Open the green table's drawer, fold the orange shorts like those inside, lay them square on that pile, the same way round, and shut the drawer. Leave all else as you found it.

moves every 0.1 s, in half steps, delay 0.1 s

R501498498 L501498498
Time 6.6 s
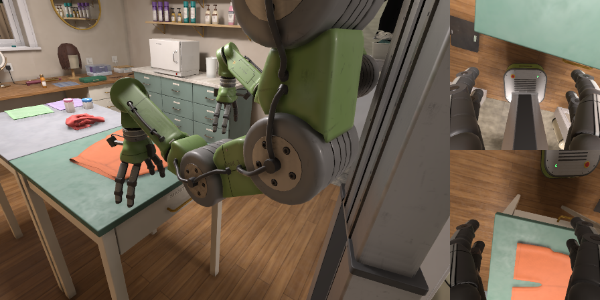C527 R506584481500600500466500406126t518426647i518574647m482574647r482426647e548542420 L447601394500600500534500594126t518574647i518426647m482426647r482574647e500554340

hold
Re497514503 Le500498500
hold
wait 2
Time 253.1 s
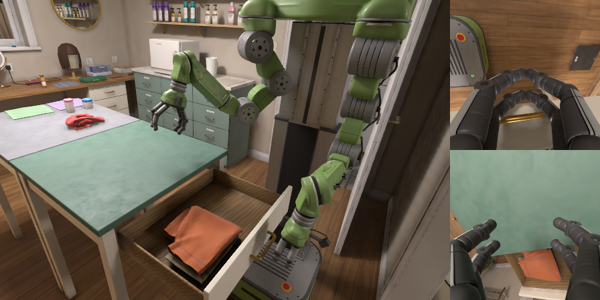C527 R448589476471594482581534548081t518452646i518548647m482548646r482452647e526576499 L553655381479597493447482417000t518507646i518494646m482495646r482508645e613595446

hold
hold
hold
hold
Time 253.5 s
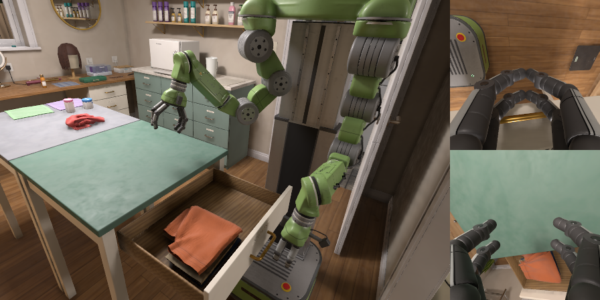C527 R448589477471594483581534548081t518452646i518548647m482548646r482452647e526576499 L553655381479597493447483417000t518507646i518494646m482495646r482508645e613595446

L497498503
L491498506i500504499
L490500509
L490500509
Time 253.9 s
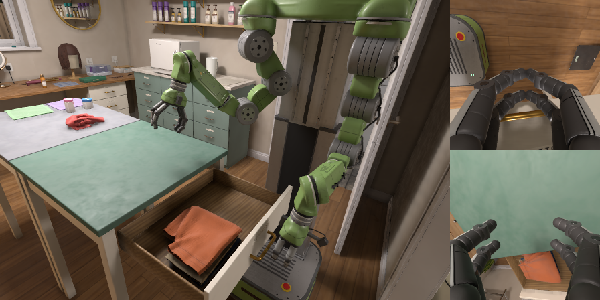C527 R448589477471594483581534548081t518452646i518548647m482548646r482452647e526576499 L551655381479597493447482417000t518507646i518494646m482495646r482508645e613595446

L490500509
L490498509
L490498509t500497499
L490498509i500504498
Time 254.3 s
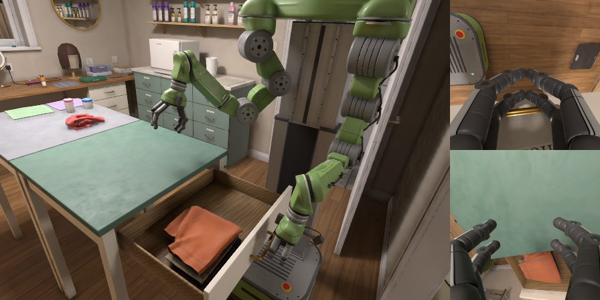C527 R448589477471594483581534548081t518452646i518548647m482548646r482452647e526576499 L549655383479598493447483417000t518507646i518494646m482495646r482508645e613595446

L488500509
L486500512
L483498515
L474498519
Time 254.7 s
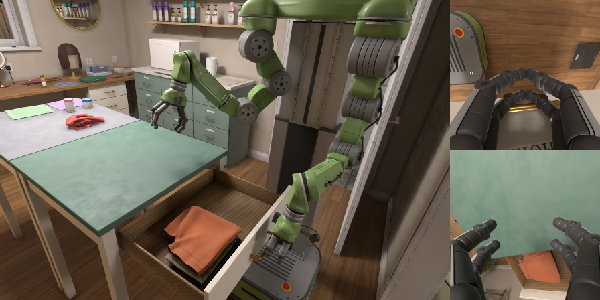C527 R448588476471594483581534548081t518452646i518548647m482548646r482452647e526576499 L547655384479597493447482417000t518507646i518494646m482495645r482508645e613595445

L468498522t500498499
L465498525
L462498528
L460498529
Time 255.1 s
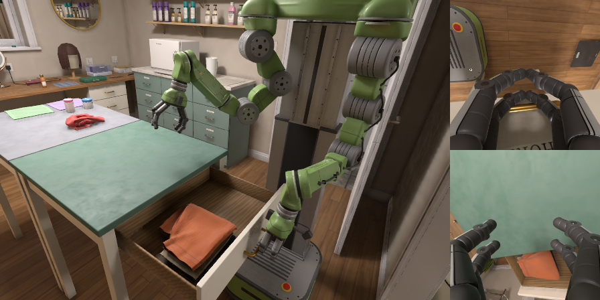C527 R448588476471594483581534548081t518452646i518548647m482548646r482452647e526576499 L542655388479597493447482417000t518507646i518495646m482495645r482508645e612595445

L458498529
L458498531
L456498532
L454498532
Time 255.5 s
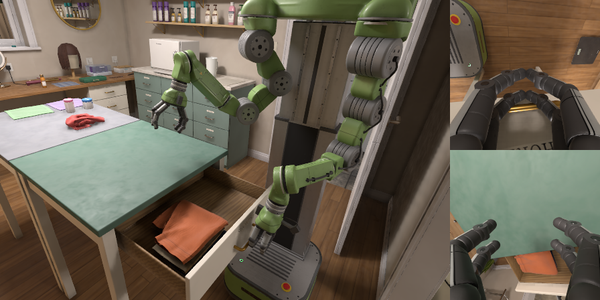C527 R448588476471594483581534548081t518452646i518548647m482548646r482452647e526576499 L535655393479597493447482417000t518507646i518495646m482495645r482508645e610595443

L454498532
L454498532
L456498532i500503499
L456498532
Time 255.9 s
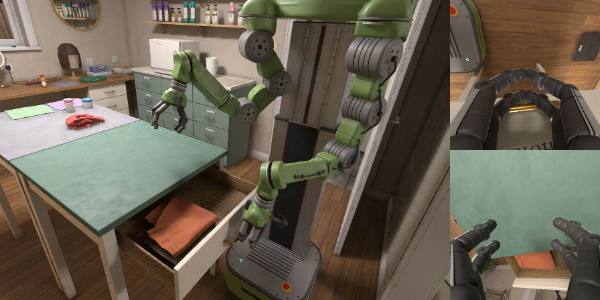C527 R448588477471594483581534548081t518452646i518548647m482548646r482452647e526576499 L527655399479597493447482417000t518507646i518495646m482495646r482508645e607595441

L456498532
L454498532
L454498532
L454498532
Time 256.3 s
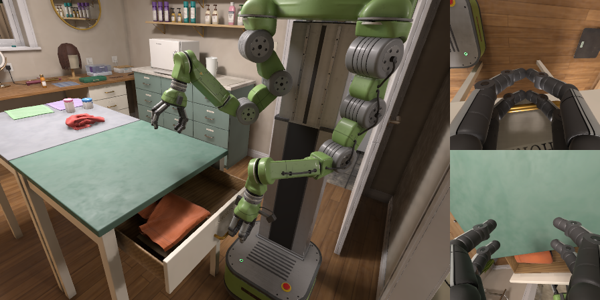C527 R448588477471594483581534548081t518452646i518548647m482548646r482452647e526576499 L518655405479597493447482417000t518507646i518494646m482495645r482508645e602594440

L456498532
L456498530
L454498530
L454498532i500504498
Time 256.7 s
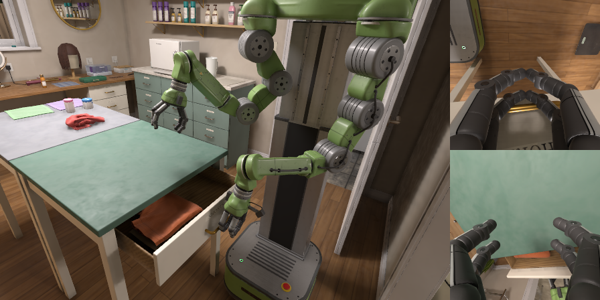C527 R448588477471594483581534548081t518452646i518548647m482548646r482452647e526576499 L511655409479597493447482417000t518507646i518494646m482495646r482508645e598594439

L456498532r500497499
L456498532
L454498532
L454498530
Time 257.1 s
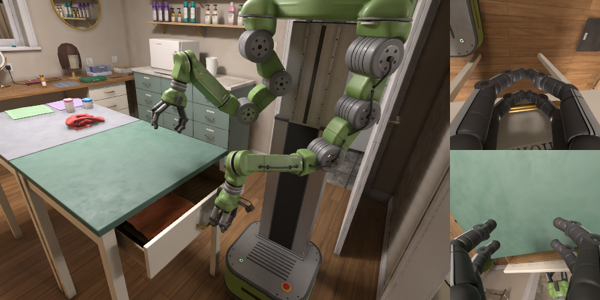C527 R448588477471594483581534548081t518452646i518548647m482548646r482452647e526576499 L503655415479597493447482417000t518507646i518495646m482495645r482508645e592593439

L454498530
L456498530
R499500502 L458498529
L460498529
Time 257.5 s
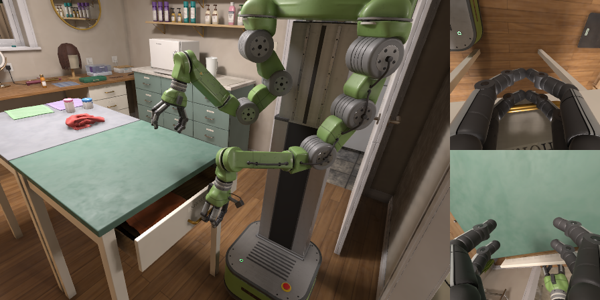C527 R448588477471594483581534548081t518452646i518548647m482548646r482452647e526576499 L495655420479597493447482417000t518507646i518495646m482495646r482507645e585591439

L462498528
L463498526
L467498523
L470496520
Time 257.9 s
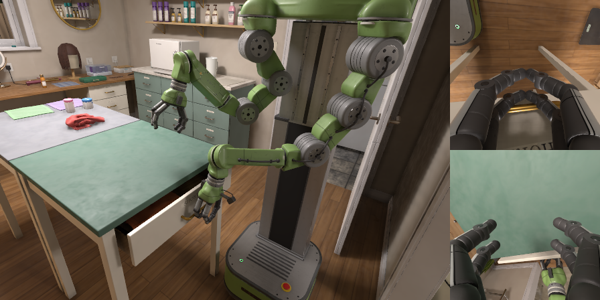C527 R448588477471594483581534548081t518452646i518548647m482548646r482452647e526576499 L488655425479597493447483417000t518507646i518495646m482495646r482508645e578589439

L475496517
L477498516i500503499
L481498513
L484498510
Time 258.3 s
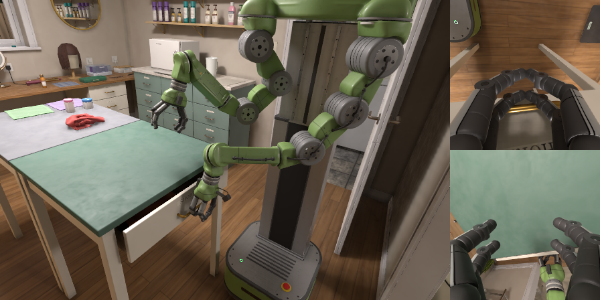C527 R448588477471594483581534548081t518452646i518548647m482548646r482452647e526576499 L485655427479597493447483417000t518507646i518494646m482495646r482508645e575588440

L488498509
hold
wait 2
L491496504
L487496507500500498500
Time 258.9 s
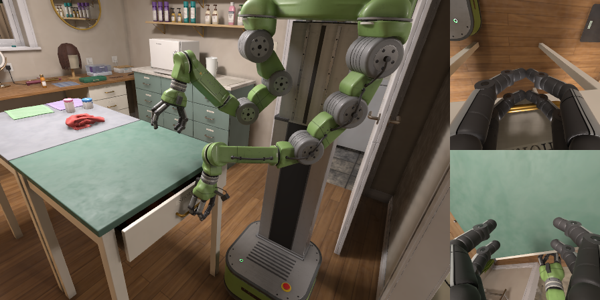C527 R448588477471594483581534548081t518452646i518548647m482548646r482452647e526576499 L484655428478597493447483417000t518507646i518494646m482495646r482508645e574587440

L484496508
L482496509
L482496511
L484496510
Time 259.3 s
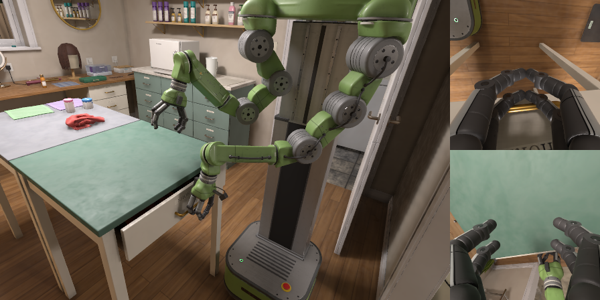C527 R448588477471594483581534548081t518452646i518548647m482548646r482452647e526576499 L483655428479598493447483417000t518507646i518494646m482494646r482507645e572586440

L484496508
L484496508
L484496510
L484496510
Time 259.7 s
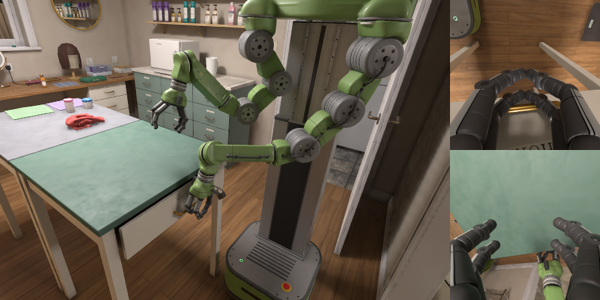C527 R448588477471594483581534548081t518452646i518548647m482548646r482452647e526576499 L481655429479598493447483417000t518507646i518494646m482494646r482507645e571585440

L482498511i500504498
L482496511
L484496510
L485498508
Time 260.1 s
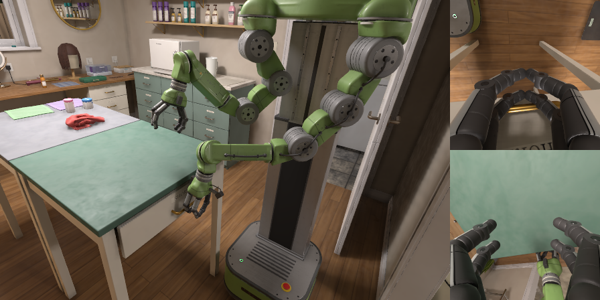C527 R448588477471594483581534548081t518452646i518548647m482548646r482452647e526576499 L480655431479598493447483417000t518507646i518495646m482494646r482507645e569585441

L484498508
L484496510
L484496510
L484496510
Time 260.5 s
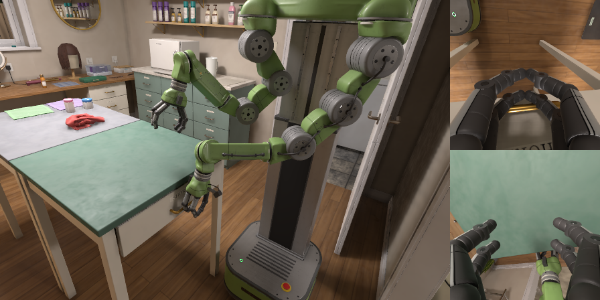C527 R448588477471594483581534548081t518452646i518548647m482548646r482452647e526576499 L478655432479598493447483417000t518507646i518495646m482494646r482507645e567584441

L484496510
L484496510
L484496510
L484496510
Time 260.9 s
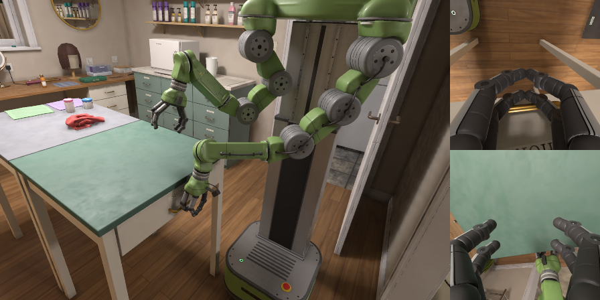C527 R448588477471594483581534548081t518452646i518548647m482548646r482452647e526576499 L476655433479598493447483417000t518507646i518495646m482494646r482507645e565583441

L484496510
L484496510
L484496510
L480496511
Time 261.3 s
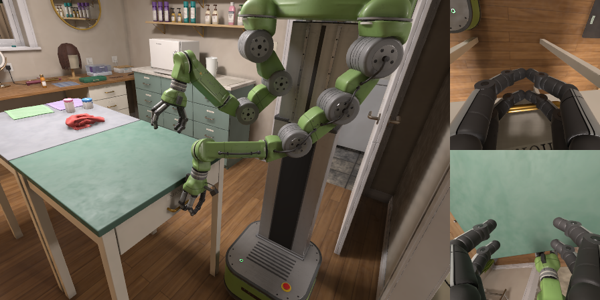C527 R448588477471594483581534548081t518452646i518548647m482548646r482452647e526576499 L475655434479598493447483417000t518507646i518495646m482494646r482507645e564582442

L499500502i500503499
L498498500
L496498501
hold
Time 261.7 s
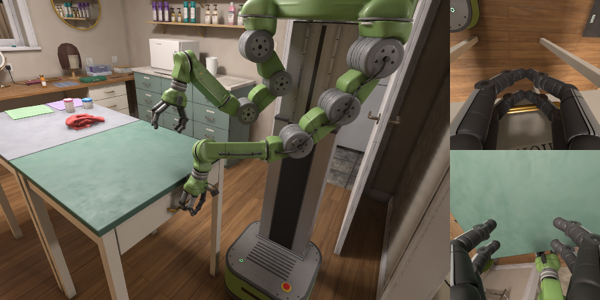C527 R448588477471594483581534548081t518452646i518548647m482548646r482452647e526576499 L475655434479598494447483417000t518507646i518494646m482494646r482507645e564582442

hold
hold
L496496501
L503494497500502500500t500503500i500498500m500498500r500503500
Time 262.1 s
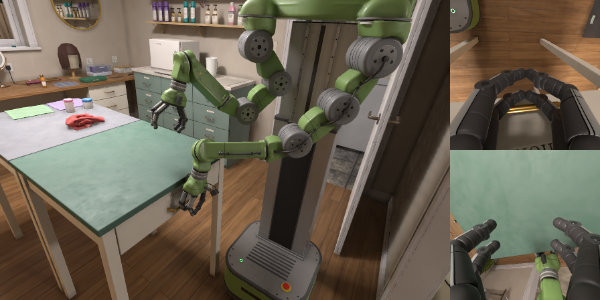C527 R448588477471594483581534548081t518452646i518548647m482548646r482452647e526576499 L475655434479598493447483417000t518507646i518494646m482494646r482507645e564582442

L512494491t500521502i500479502m500479503r500521503
L519494487t500537502i500460502m500460502r500538502
L523494486t500537500i500459500m500459500r500539500
L525492485
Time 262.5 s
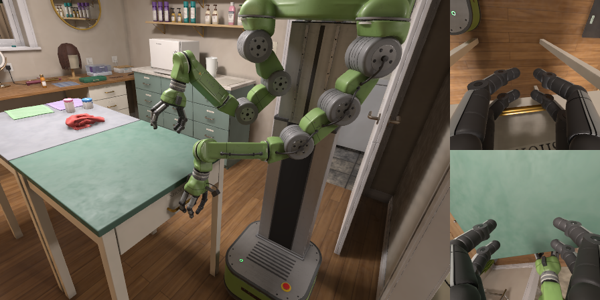C527 R447589477471594483581534548081t518452646i518548647m482548646r482452647e526576499 L477654432479598494446483418032t518526648i518478648m482478648r482524648e567584441

L525490483i500487498m500487498r500512498
L525492483i500496499
L525492483t500500499m500499500
L525488483t500499500i500501500m500501500r500499501
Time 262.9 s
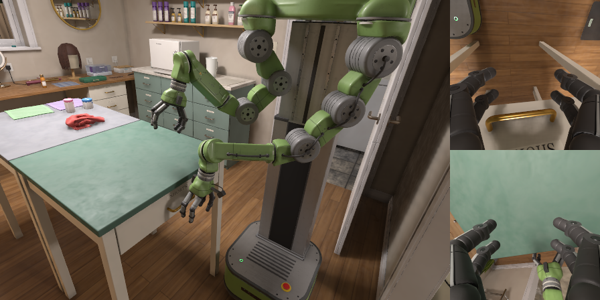C527 R448589477471594483581534548081t518452646i518548647m482548646r482452647e526576499 L482653429479598494446483418083t518550647i518450647m482450647r482550646e572586440

L525486483
L527486485r500499500
L527482485t500499500i500501500m500501500r500499500
L529480483
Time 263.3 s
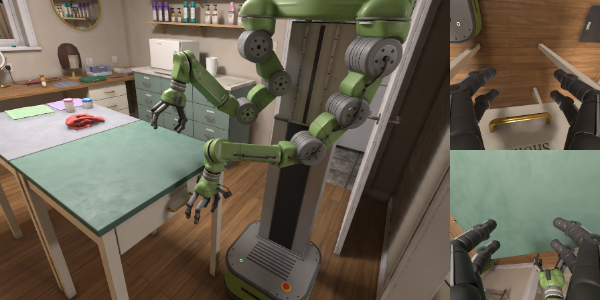C527 R447589477471594483581534548081t518452646i518548647m482548646r482452647e526576499 L487650425479598494446483418082t518549647i518451647m482451647r482549647e577588439

L526476481498500500500
L529474483
L529470483
L529468483
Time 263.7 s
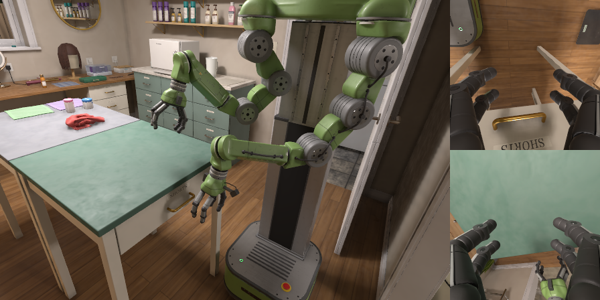C527 R447589477471594483581534548081t518452646i518548647m482548646r482452647e526576499 L493645421479597493446482418080t518548646i518451647m482451647r482548647e582589439

L529464483498500499500
L531462482
L530460480
L530458480
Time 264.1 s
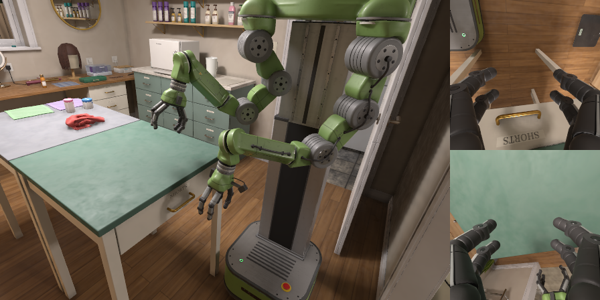C527 R447589477471594483581534548081t518452646i518548647m482548646r482452647e526576499 L499638417479597492446482418080t518548646i518451647m482451647r482548647e586590438

L531456482498498499500
L532454482
L532450480498500499500
L532448480498500499500
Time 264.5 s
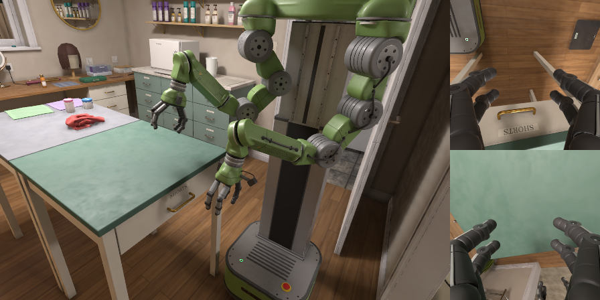C527 R447589477471594483581534548081t518452646i518548647m482548646r482452647e526576499 L505628413479597491446481418080t518548646i518451647m482451647r482548647e590589438

L532448480498500499500
L534446479498500499500
L532448480498500499500
L522466488
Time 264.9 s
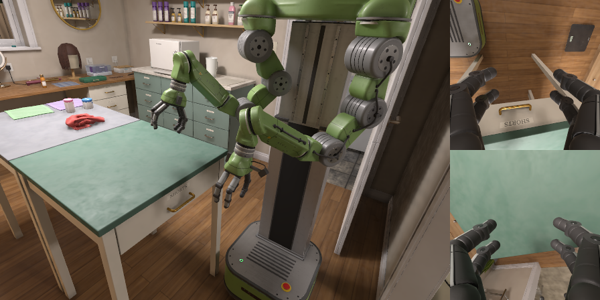C527 R447589477471594483581534548081t518452646i518548647m482548646r482452647e526576499 L512617408479597490446480418080t518548646i518451647m482451647r482548647e592587437

hold
hold
hold
hold
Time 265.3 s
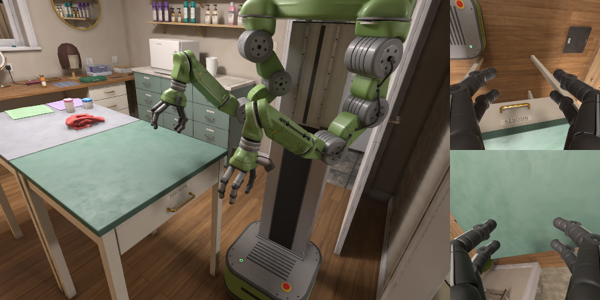C527 R447589477471594483581534548081t518452646i518548647m482548646r482452647e526576499 L514613407480597489446480418080t518548646i518451647m482451647r482548647e592585437

hold
hold
L504498499
hold
hold
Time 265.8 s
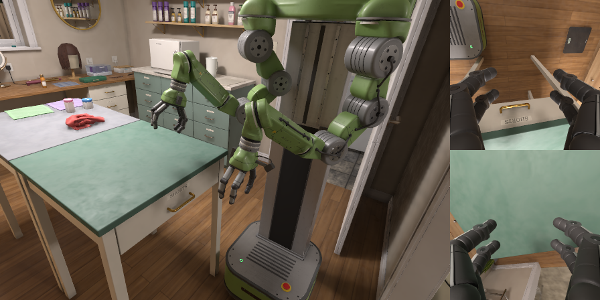C527 R447589477471594483581534548081t518452646i518548647m482548646r482452647e526576499 L514613407480597489446480418080t518548646i518451647m482451647r482548647e592585437

L502500501
hold
hold
hold
